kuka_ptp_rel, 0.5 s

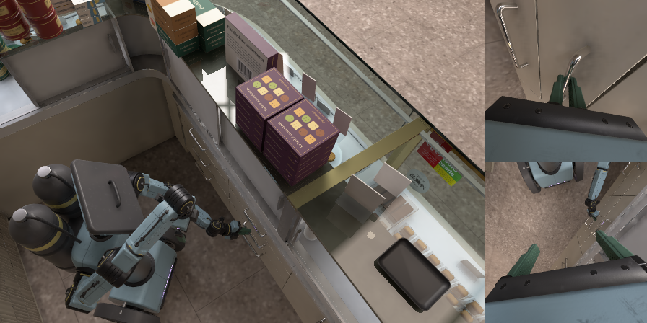R joints 148 -10 -109 41 150 -115 56, 353 51 803, 0 0 -100, 0 100 0, 110. L joints 10 22 -30 77 -34 -41 0, 535 306 103, 81 28 -51, 39 40 83, 12. Torso joints 20. Camera 615 -345 2019, -9 49 -87, 98 22 2

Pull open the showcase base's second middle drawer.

R: PTP_REL {A1 0.08, A2 0.11, A3 0.03, A4 0.22, A5 0.03, A6 0.08, A7 0.08}
L: PTP_REL {A1 -3.76, A2 -1.28, A3 -0.42, A4 4.96, A5 -2.91, A6 -3.43, A7 0.54}
L: GRIP(0.3)
